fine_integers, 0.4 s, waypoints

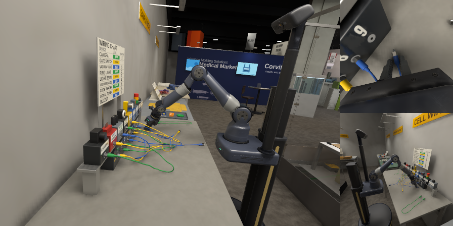R 662 -161 18, 41 -30 -86, -58 -81 0, 23. Base. Camera 505 1039 474, 0 -97 -26, -100 -2 9
66198,-16072,1834,27466,-8796,7415,2305,0,0,0

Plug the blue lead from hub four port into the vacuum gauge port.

66160,-16130,1466,27470,-8780,7416,5,0,0,-1
